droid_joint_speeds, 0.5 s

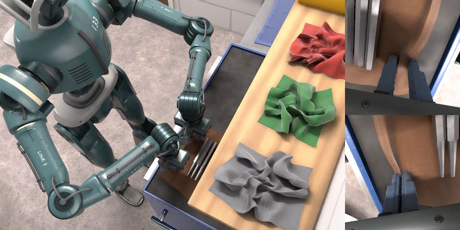R joints 67 33 -79 102 71 -93 -23, 437 -113 401, 1 -1 -100, 100 0 1, 2. L joints 66 15 -76 90 66 -97 -20, 447 15 401, 1 0 -100, -100 1 -1, 18. Torso joints 499. Base. Camera 736 -403 1417, -34 39 -86, 86 49 -12

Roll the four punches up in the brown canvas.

[0.00, 0.00, 0.00, 0.00, 0.00, 0.00, 0.00, 1.00, 0.01, -0.01, 0.00, -0.01, 0.00, -0.01, 0.01, 0.88, 0.000, 0.000, 0.000, 0.000]
